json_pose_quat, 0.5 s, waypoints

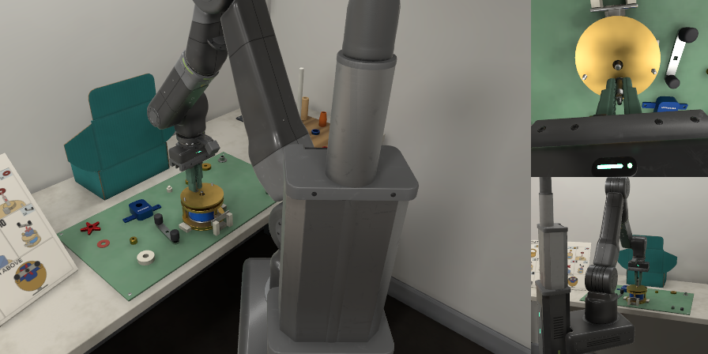R 387 265 95, 0 0 -100, -76 66 0, 9. Base. Camera -548 95 703, 85 -1 -53, 0 -100 2
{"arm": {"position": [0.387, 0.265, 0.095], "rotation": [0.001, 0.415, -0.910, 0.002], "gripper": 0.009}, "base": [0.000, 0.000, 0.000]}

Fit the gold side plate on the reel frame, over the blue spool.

{"arm": {"position": [0.388, 0.265, 0.087], "gripper": 0.019}}
